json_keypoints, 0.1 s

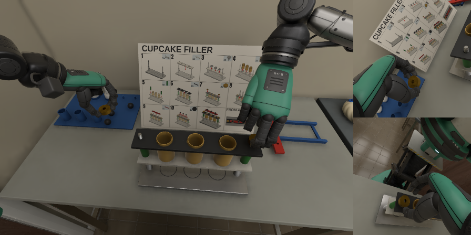R 372 -113 1024, 0 0 -100, -98 18 0, 39, tips 15 20 124, 24 74 126, 6 74 125, -10 41 66, -21 39 60. L 408 277 991, 1 -1 -100, -87 48 -1, 24, tips 15 -27 124, 24 -66 125, 6 -67 125, -10 -42 56, -22 -42 51. Base. Head 11 43. Camera 124 16 1320, 65 14 -75, 19 -98 -2
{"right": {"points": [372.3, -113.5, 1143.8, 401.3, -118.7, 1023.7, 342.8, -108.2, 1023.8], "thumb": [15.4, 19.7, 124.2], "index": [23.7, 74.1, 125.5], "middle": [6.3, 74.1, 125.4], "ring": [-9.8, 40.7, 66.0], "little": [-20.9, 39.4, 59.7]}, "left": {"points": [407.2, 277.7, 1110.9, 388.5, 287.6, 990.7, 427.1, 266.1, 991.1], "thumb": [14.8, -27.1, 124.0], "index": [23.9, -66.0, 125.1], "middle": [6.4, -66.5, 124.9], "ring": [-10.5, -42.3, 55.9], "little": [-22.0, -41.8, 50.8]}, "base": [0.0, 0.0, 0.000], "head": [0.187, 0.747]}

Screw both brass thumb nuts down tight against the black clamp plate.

{"right": {"points": [372.4, -113.5, 1143.7, 401.7, -118.8, 1023.7, 342.6, -108.2, 1023.8], "index": [23.7, 73.3, 125.0], "middle": [6.3, 73.5, 124.9], "ring": [-9.8, 40.8, 65.6], "little": [-20.6, 39.5, 59.3]}, "left": {"points": [384.4, 232.6, 1123.6, 372.4, 240.8, 1003.6, 395.2, 222.4, 1003.6], "thumb": [16.1, -43.8, 118.9], "index": [22.6, -58.3, 123.1], "middle": [6.2, -58.6, 122.1], "ring": [-10.7, -42.5, 55.7], "little": [-21.6, -41.8, 50.7]}, "base": [0.0, 0.1, 0.000]}
